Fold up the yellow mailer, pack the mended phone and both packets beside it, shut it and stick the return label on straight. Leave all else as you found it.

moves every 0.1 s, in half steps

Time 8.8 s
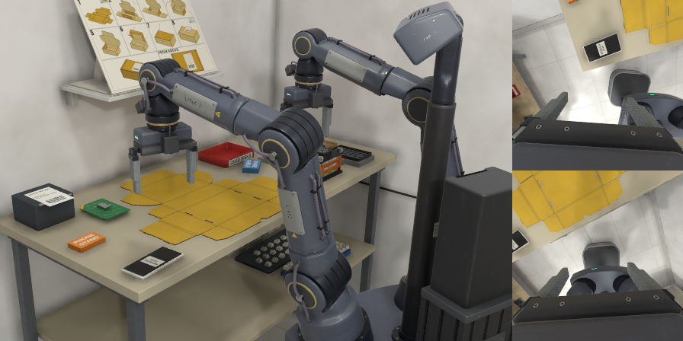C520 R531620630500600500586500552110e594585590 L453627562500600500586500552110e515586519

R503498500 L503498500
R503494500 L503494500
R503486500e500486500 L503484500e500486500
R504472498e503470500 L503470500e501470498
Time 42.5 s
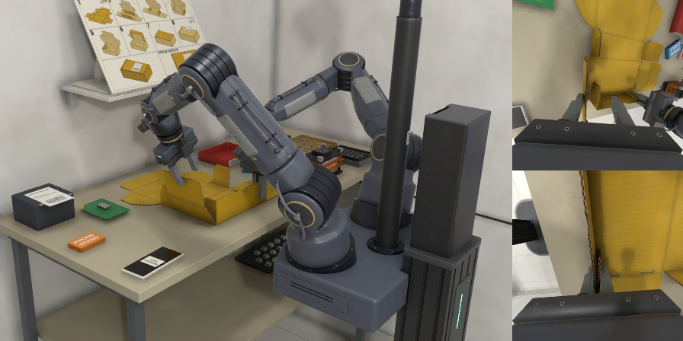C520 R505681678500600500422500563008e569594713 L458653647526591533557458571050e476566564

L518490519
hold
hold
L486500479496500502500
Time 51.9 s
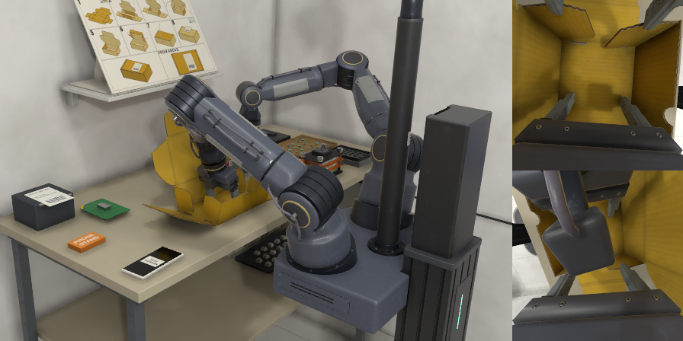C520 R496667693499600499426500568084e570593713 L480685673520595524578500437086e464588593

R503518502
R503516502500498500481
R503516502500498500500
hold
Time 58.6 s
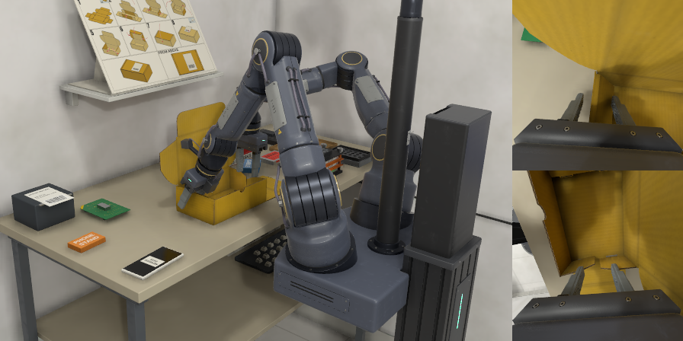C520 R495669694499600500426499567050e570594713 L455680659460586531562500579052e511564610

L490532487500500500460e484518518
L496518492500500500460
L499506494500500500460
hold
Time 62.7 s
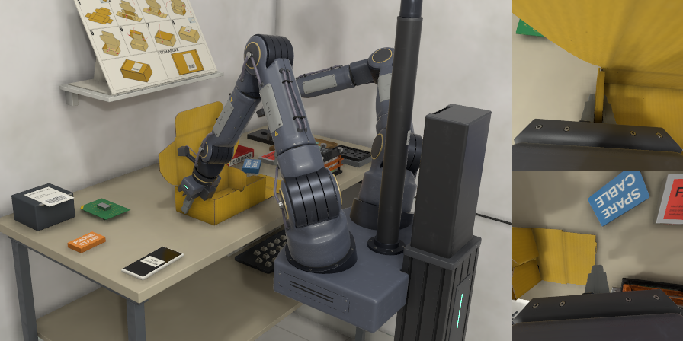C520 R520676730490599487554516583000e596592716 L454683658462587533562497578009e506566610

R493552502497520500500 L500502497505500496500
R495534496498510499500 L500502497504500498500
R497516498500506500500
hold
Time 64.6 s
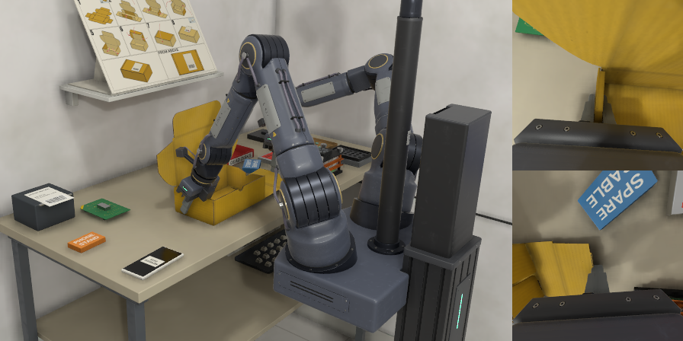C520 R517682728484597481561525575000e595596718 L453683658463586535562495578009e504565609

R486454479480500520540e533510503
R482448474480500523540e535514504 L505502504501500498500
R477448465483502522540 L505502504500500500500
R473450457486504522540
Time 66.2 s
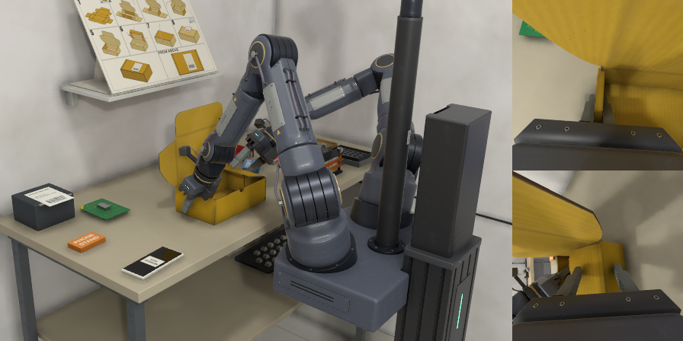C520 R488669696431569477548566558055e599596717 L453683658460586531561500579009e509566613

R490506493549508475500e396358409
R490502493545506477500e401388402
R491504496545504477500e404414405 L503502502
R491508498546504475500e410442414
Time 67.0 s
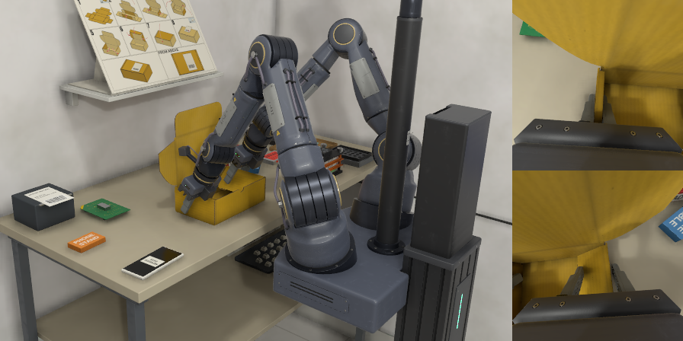C520 R485676698460587530563502578052e562567686 L453683658460586531561500579009e510566613

R513540520
R514536515
R510530510500500500460
R505514504500500500460
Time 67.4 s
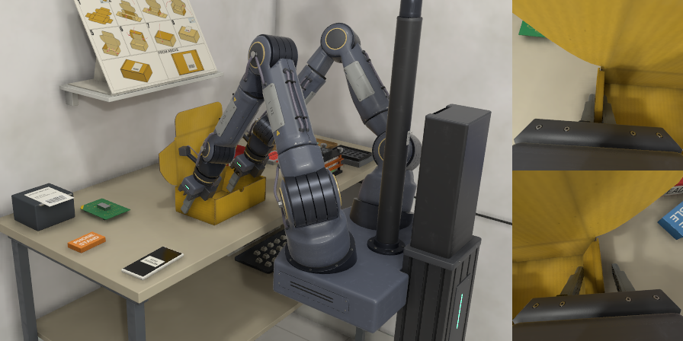C520 R487683701461587531564501577052e558570687 L454683658460586531562500579009e509566613

R503504500500500500460
R501500498
R501500498501500498460
R503500502503500500466
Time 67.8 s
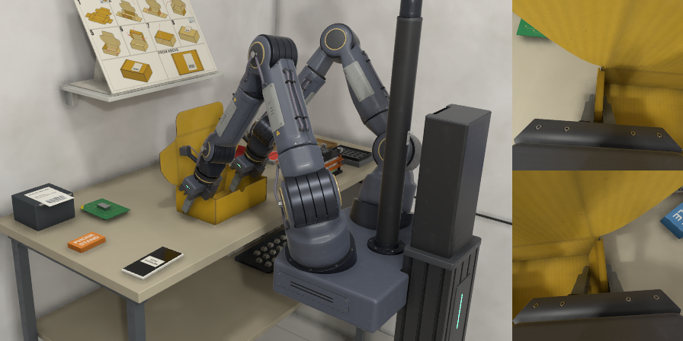C520 R487683700460587531563501578026e558570687 L454683659460586531562500578009e509566613

hold
hold
hold
hold
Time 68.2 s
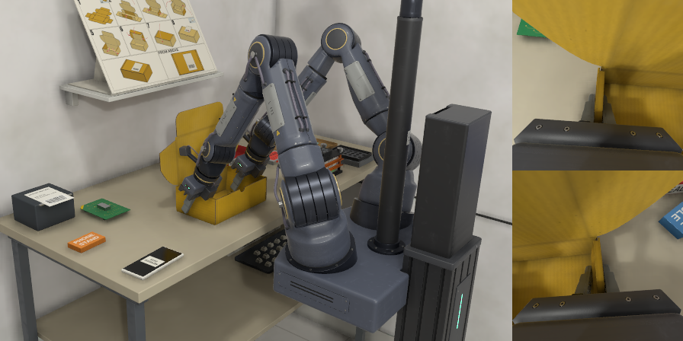C520 R487683700460586531563502578019e558570687 L454683658461586531562500578009e509566613

hold
hold
hold
hold
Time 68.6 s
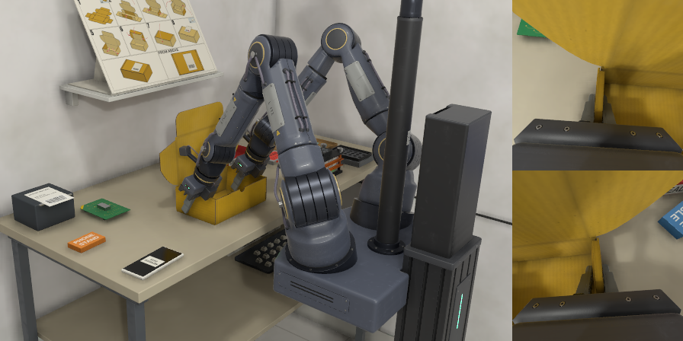C520 R487683701460586531563501577017e558570687 L454683658461586531562500579009e509566613

hold
hold
hold
hold
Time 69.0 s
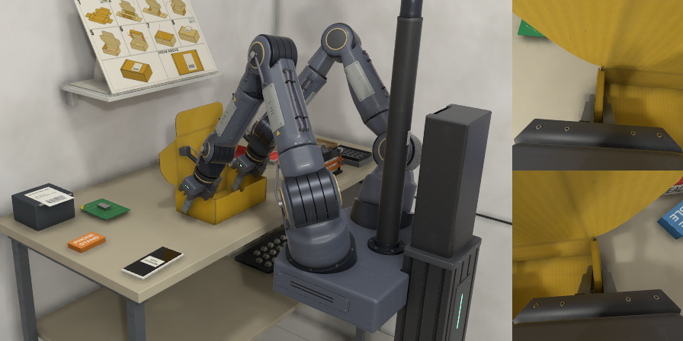C520 R488683701460586531563501577013e558570687 L454683658460586531562500579009e509566613

hold
R498502496
hold
hold
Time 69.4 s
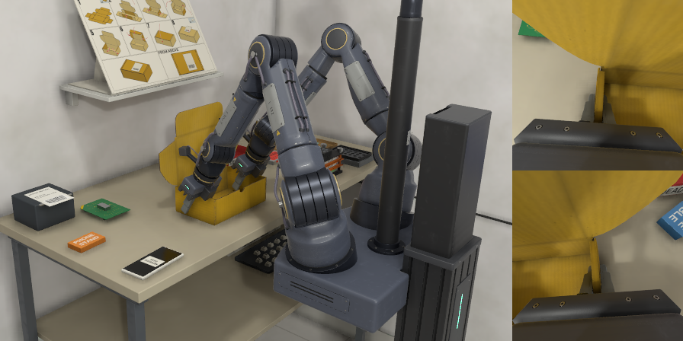C520 R488683701461586531563500578009e558570687 L454683658460586531562500579009e509566613

R498500496
R500500500500502500500
hold
hold
R500500500
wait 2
R500510500 L501502498500500500521
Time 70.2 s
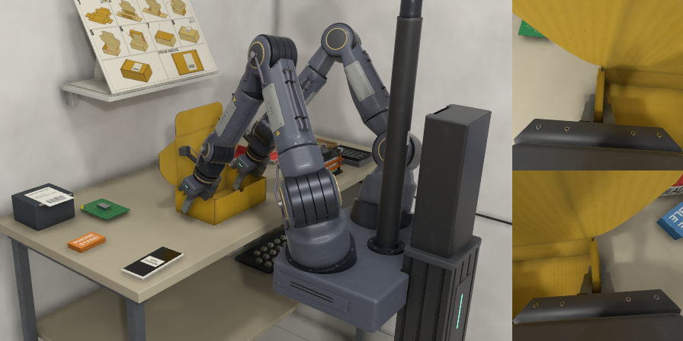C520 R488683701461586531563500578009e558570687 L454683658460586531562500579009e509566613

R500518500
R500526500
R500534500
R500532500
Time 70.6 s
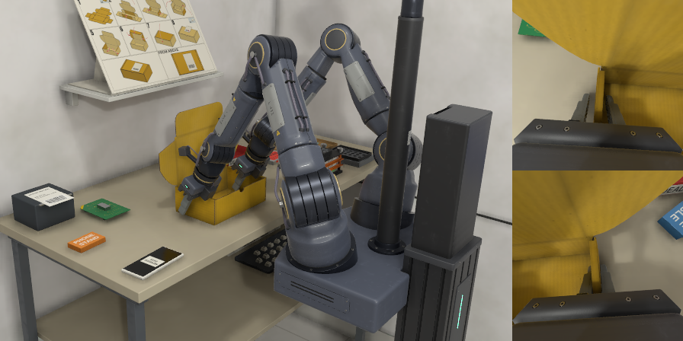C520 R488684701461587531563500578010e557570688 L454683658461587531562500579030e509566613

R502530501500502500520
hold
hold
hold
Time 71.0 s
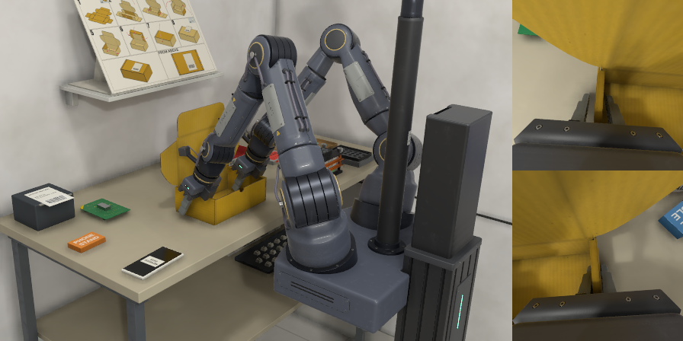C520 R488684701462587530563501578020e557570687 L454683658461587531562500579030e508567613

hold
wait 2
R500526503
hold
hold
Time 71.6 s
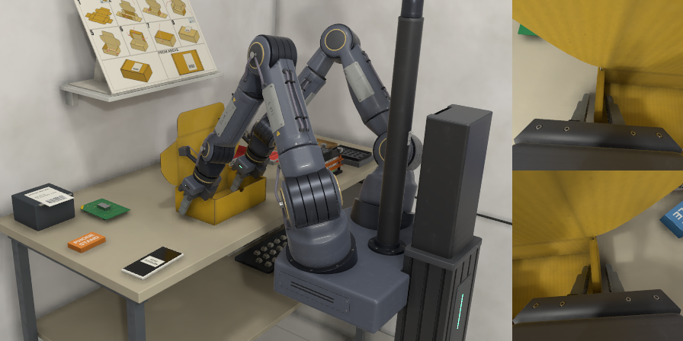C520 R488684701461587530563501578030e557571688 L454683658461587531562500579030e508567613

R506504499 L507480498
R511478496 L513454490
R516444489 L520426483
R518408489506500505510 L523412472499504502540
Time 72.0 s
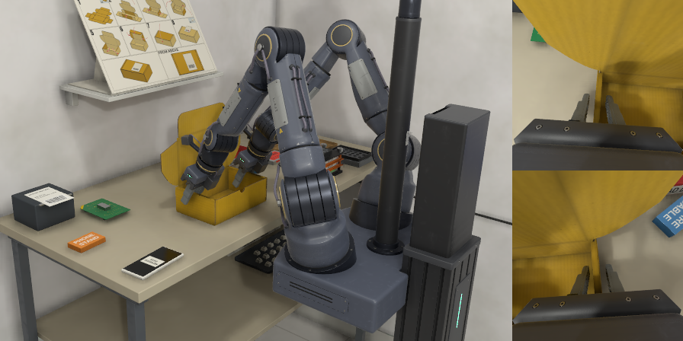C520 R490677699462587531563500577030e562567686 L457672656461587531562500578030e513561606

R528404496500500500500 L513424447494516501540
R535414514495500494500 L496444422488530499540
R540446543488498486500 L482472404482544497540
R545476564484496481500 L474488395478554496540
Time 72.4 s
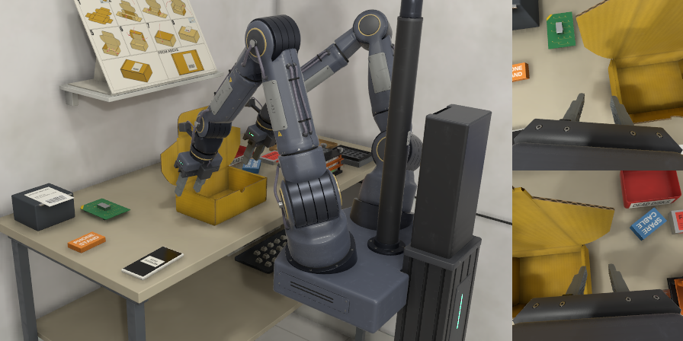C520 R498662705468591526563500578040e578561685 L455662638470590531580506560055e508552582

R540494563484498481500 L472498394475560496540
R535496554486498485500 L472498394475566496537
R527498538491498488500 L474498395474570495500
R519500527493498492500 L474498392471574495500
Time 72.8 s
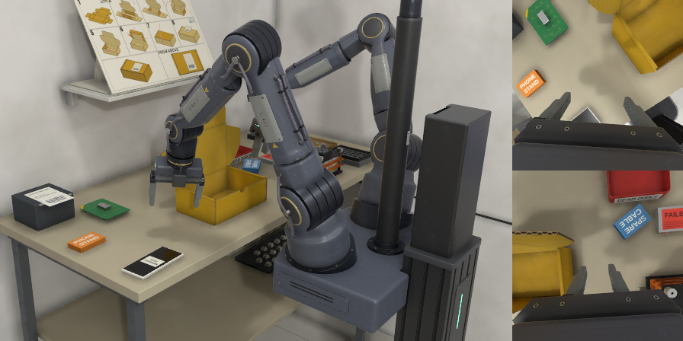C520 R505661716478596517562500579040e583564691 L449662616487596524599510512099e497553560

R509500514496500495500 L473500389470576497500
L472500391471574495500
L472504394471570495500
L477512405474564498500
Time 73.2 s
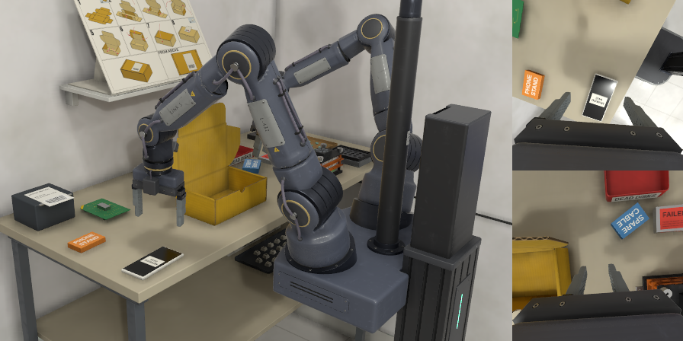C520 R505661717480597516562500579040e583564692 L443662593498600507591505459099e495555554

L485530431481548498500
L492546464488526499500
L497546488
L501536496
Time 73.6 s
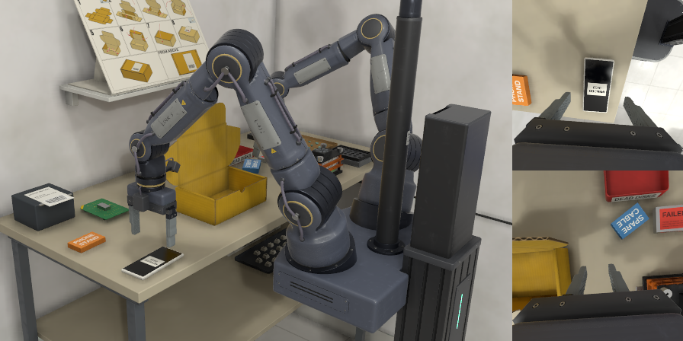C520 R505661717480597516562500579040e583564692 L441671586500600500583500444099e490557556

L501518498
L503506500
hold
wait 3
R503500500
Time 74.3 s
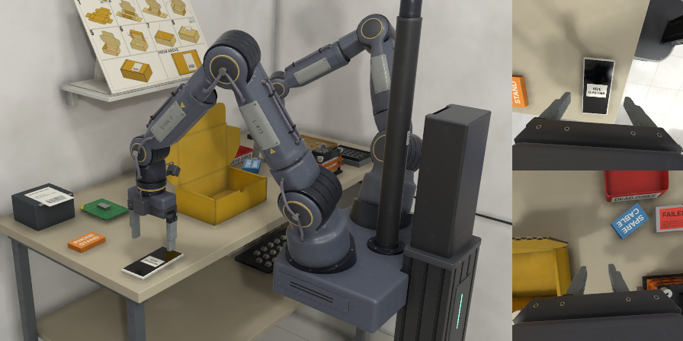C520 R505661717479597516562500579040e583564692 L442672586500600500583500444099e488558557

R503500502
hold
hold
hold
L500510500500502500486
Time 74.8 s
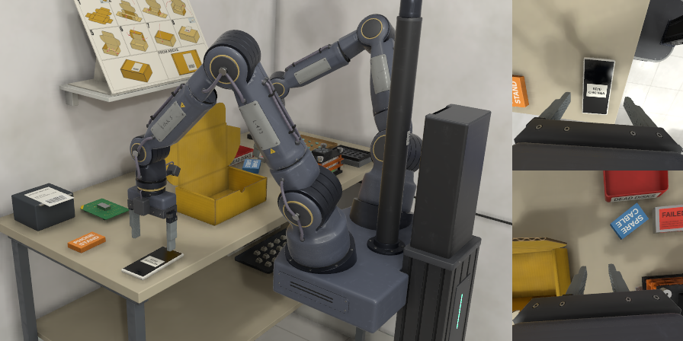C520 R505661718479597516562500579040e583565692 L442672586500600500583500444099e488558557

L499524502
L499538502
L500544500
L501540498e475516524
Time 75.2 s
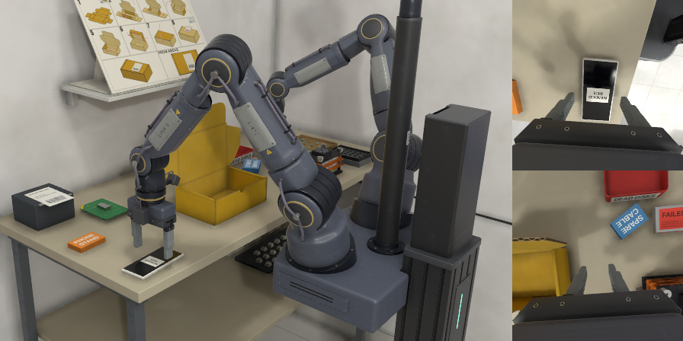C520 R505661718479597516562500579040e583565692 L441680587500600500582500443085e483561560

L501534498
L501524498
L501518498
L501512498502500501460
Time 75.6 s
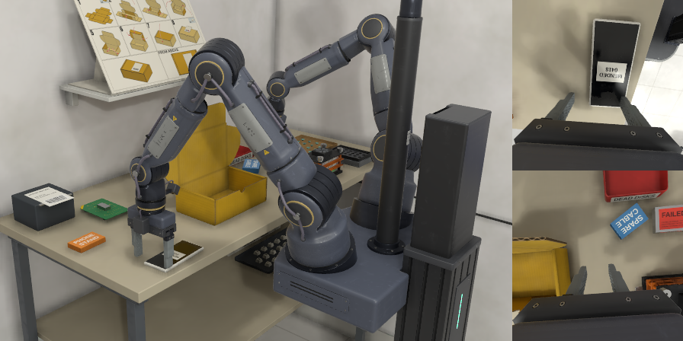C520 R506661718479597516562500579040e583564692 L441684587500600500582500443085e480563562

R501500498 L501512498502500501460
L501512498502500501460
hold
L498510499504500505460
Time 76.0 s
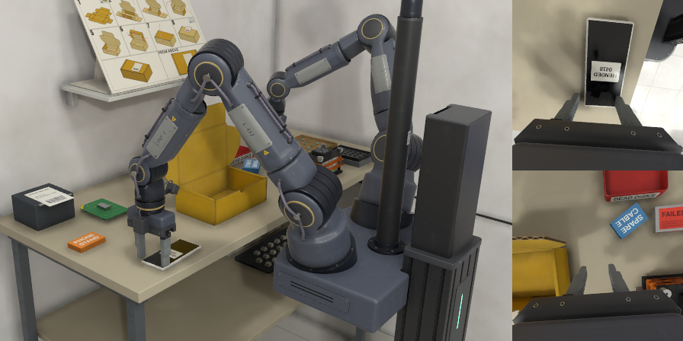C520 R506661718479597516562500579040e583565692 L441685587502600499582498443059e480563563

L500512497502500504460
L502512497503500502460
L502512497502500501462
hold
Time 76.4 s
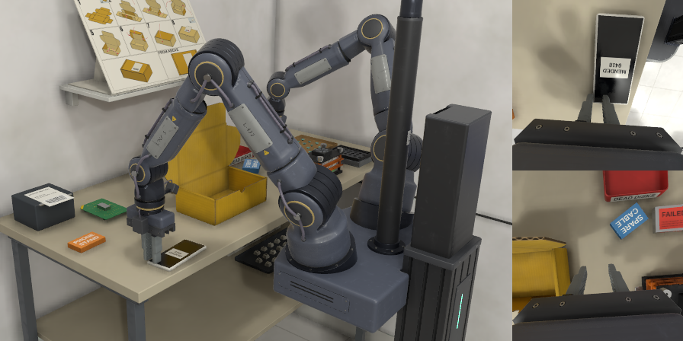C520 R506661718479597516562500579040e583565692 L440684587500600500582500443009e480563562

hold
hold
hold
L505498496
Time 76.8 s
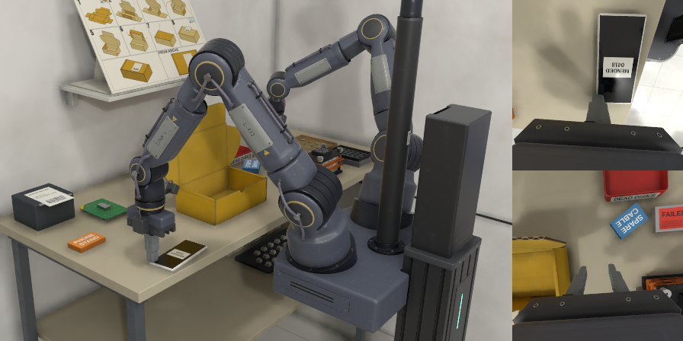C520 R506661718479597516562500579040e583565692 L441684587500600500582500443000e480563562

L505484496500500500540
L510464503502498501540
L520452510500498500540
L536460522500498500540
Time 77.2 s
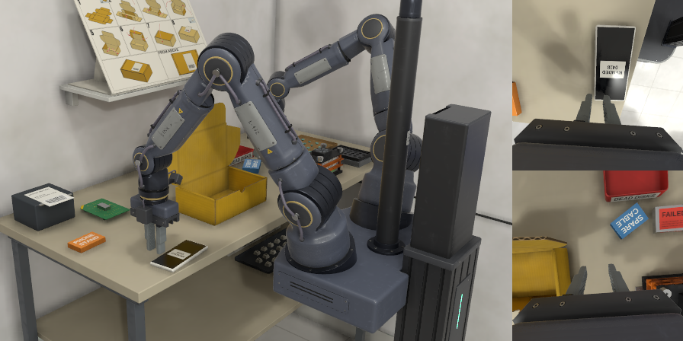C520 R506661717479597516562500579040e583564692 L444677588500600500583500444027e485560560

L549472532500496500540
L549480532500496500540
L544484528500496500540
L531488519500498500537
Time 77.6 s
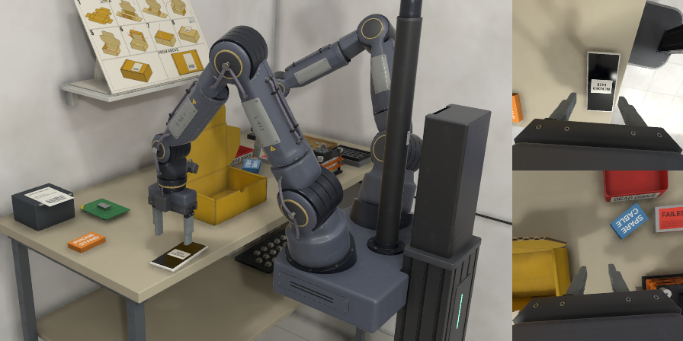C520 R506661718479597516562500579040e583564692 L453673595500600500585501447085e491556559

L522492511500498500500
L512496507
hold
hold
hold
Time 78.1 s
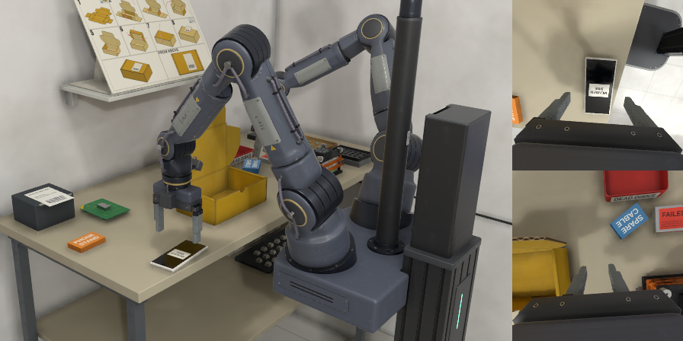C520 R506661718479597516562500579040e583564692 L455673596500600500585500447100e492556559

L503512500500500500485
L504524501500498500500
L506536499
L506542499
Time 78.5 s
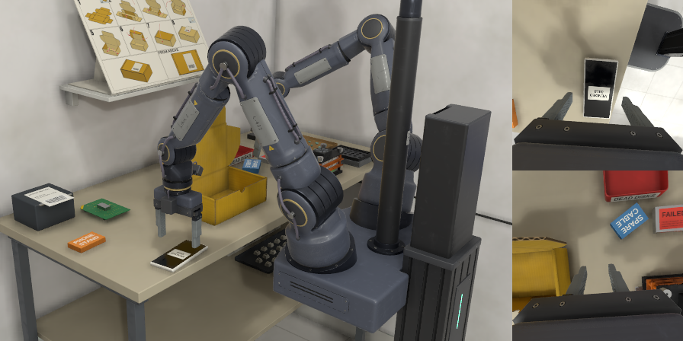C520 R506661718479597516562500579040e583564692 L455677597500600500585500448086e490557562

L503542500
L501536498
L501526498
L501516498
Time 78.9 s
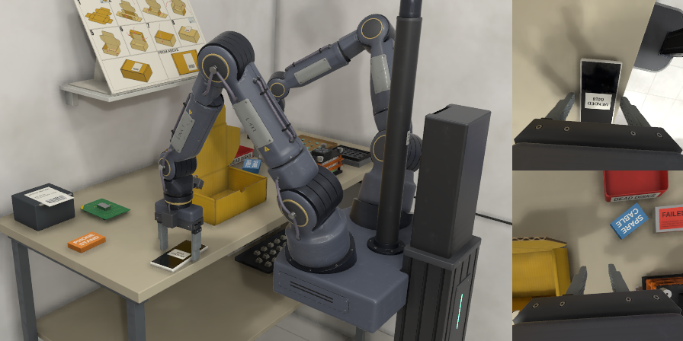C520 R506661718479597516562500579040e583564692 L456685597500600500585500448085e485560567

hold
L500502500
hold
L503498500500500500460
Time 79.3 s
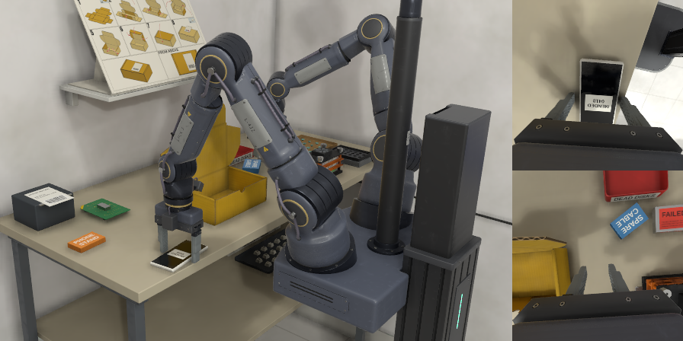C520 R506661718479597516562500579040e583564692 L456686597500600500585500448085e484561568

L503498500500500500460
L501498498500500500460
hold
L501498498500500500460
L501500498500500500460
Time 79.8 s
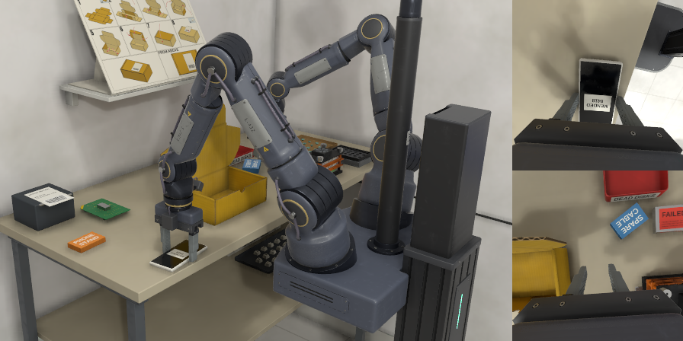C520 R506661718479597516562500579040e583564692 L456686597500600500585500448070e484561567

L503500500500500500490
L503500500500500500490
L501500498500500500490
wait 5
L501476498
L501452498
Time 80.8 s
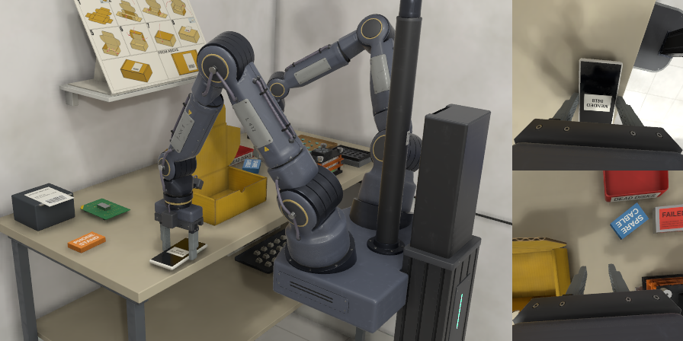C520 R505661718480597516562500579040e583565692 L455683596500600500585500448069e485560566

L502426501
L503412502
L508408516
L513418535500502500500
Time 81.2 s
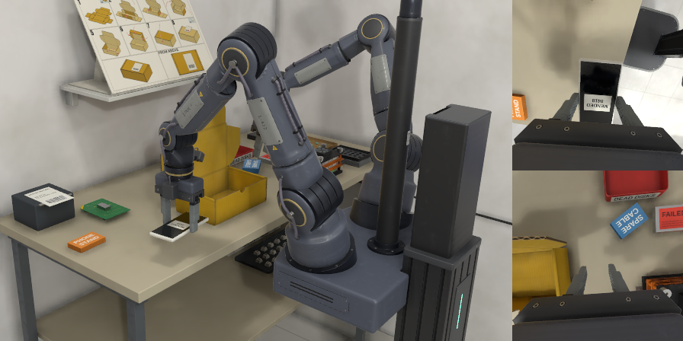C520 R506661717479597516562500579040e583564692 L456665599500600500585500448069e495554557

L523448565500506500500
L532480587500508500500
L535496599500508500500
L537498601500508500500e488508566
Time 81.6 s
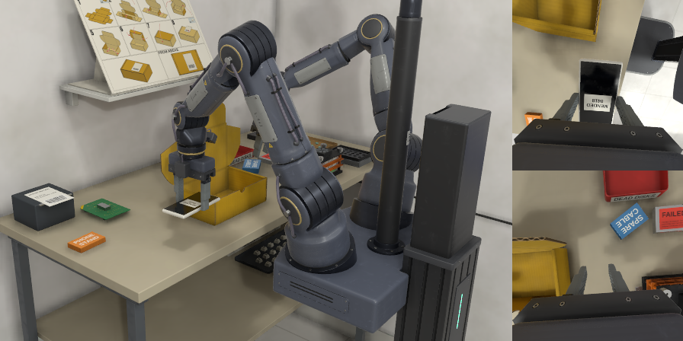C520 R506661718480597516562500579040e583565692 L463661618500600500582500443069e495554563

L536498598502508501500e493508570
L536498598503508500500
L537498601503506500500
L536498602500506500500
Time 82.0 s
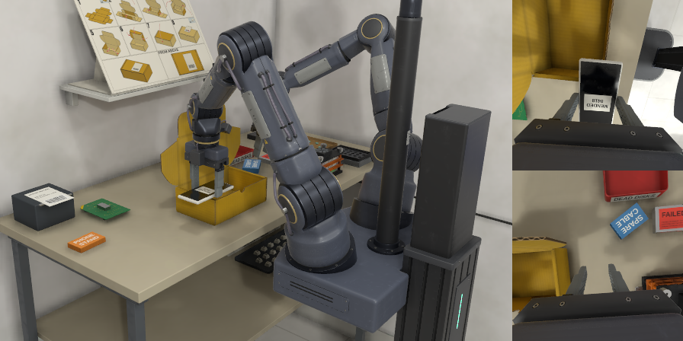C520 R506661718479597516562500579040e583564692 L470661639500600500579500439069e494556578

L535498599
L537498601
L534498591
L532498584
